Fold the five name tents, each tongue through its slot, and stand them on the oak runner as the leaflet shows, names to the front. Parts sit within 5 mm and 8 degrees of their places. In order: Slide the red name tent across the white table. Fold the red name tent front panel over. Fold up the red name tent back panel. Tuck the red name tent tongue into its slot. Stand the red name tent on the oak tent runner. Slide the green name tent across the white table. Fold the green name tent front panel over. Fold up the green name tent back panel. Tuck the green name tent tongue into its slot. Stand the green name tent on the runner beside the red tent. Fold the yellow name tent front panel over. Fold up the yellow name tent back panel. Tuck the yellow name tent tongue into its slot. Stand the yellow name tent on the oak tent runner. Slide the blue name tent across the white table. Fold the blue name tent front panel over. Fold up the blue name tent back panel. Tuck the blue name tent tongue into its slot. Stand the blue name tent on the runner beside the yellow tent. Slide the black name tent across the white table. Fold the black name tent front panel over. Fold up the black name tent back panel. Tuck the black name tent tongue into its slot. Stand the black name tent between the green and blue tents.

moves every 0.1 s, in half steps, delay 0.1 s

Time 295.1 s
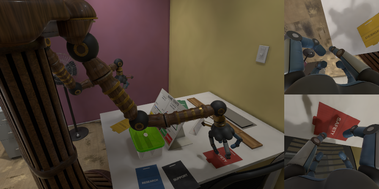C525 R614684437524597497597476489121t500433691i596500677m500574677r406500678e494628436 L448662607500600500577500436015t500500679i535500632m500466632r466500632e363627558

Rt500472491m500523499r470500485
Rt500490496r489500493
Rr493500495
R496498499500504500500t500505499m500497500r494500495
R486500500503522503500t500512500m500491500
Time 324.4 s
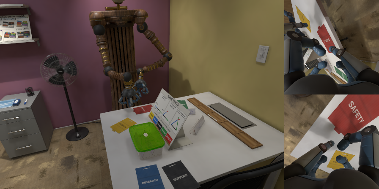C525 R466690592500600500532500405014t500500679i534500632m500534632r466500632e407630678 L490688640498569427451563561015t500500679i535500632m500466632r466500632e571616753

Le469526544
Le467524541
Le466524539
Le466524539
Le464522537
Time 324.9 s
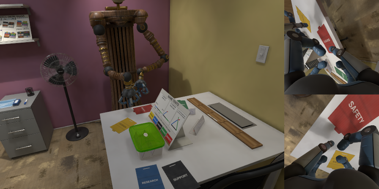C525 R465690592500600500532500405014t500500679i534500632m500534632r466500632e407630678 L490688640498569427451563561015t500500679i535500632m500466632r466500632e562623765

Le463520534
Le463520532
Le462518530
Le462518530
Le460516527
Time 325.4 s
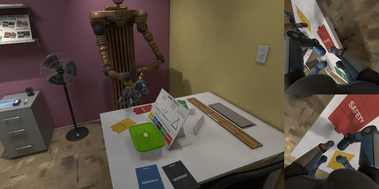C525 R465690592500600500532500405014t500500679i534500632m500534632r466500632e407630678 L490688640498569427451563561015t500500679i535500632m500466632r466500632e552628775

Le466514521
hold
hold
R463500532495484495500 L500504457498502500500
R429500565490468491500 L504512415e451528447
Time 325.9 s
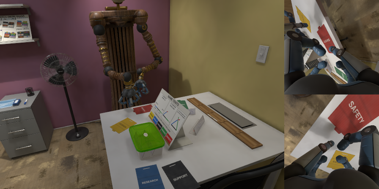C525 R465690593500600499534499406014t500500679i534500632m500534632r466500632e405632682 L490688638498568427452563561015t500500679i535500632m500466632r466500632e547631775

R413504580488464489500 L501516403e435532439
R412502581488462489500 L501520410e432528440
R410504583490460489500 L501536436e459516451
R413504588490458489500 L501552469e488504466
R414502582488458489500 L502542490
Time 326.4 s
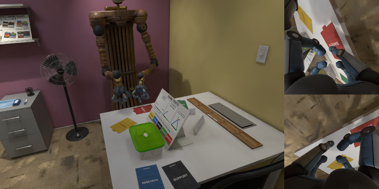C525 R442690614513599490564484425014t500500679i534500632m500534632r466500632e390641719 L491696616497568427452563561015t500500679i535500632m500466632r466500632e534636762

R419502579487454486500 L502516500
R438502561487452485500
R464504538490450483500
R498504508492448484500
R531502481494450482500
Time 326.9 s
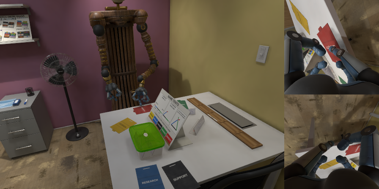C525 R427691630533594489587466463014t500500679i534500632m500534632r466500632e385640738 L491700616497568427452563561015t500500679i535500632m500466632r466500632e534636761

R560500457497452481500
R580500441498454481500
R590498434500456482500
R593498430500460484500
R593500430500462484500
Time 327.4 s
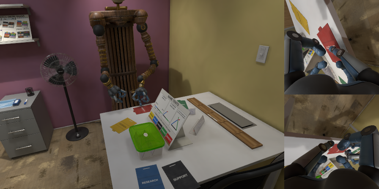C525 R448691616550586506586449505014t500500679i534500632m500534632r466500632e390640709 L491700615497568427452563561015t500500679i535500632m500466632r466500632e534636761

R590504434498464483500
R563524452499474487500
R530550477499488494500
R510544494499496498500
R501518502
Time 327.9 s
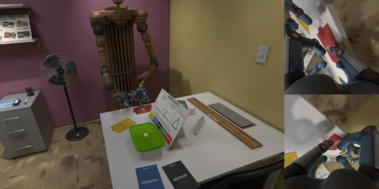C525 R465699603556580520576440525014t500500679i534500632m500534632r466500632e395635688 L491700615497568427452563561015t500500679i535500632m500466632r466500632e534636761

hold
R500500502498502501500
hold
hold
hold
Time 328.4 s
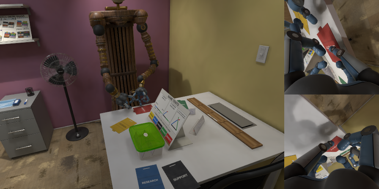C525 R465700603556581519577441525014t500500679i534500632m500534632r466500632e395636689 L491700615497568427452563561015t500500679i535500632m500466632r466500632e534636761

hold
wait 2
R505512505 L500518502500500498500
R511524507 L499536504
R513524507 L499528504
R511518505 L500510502
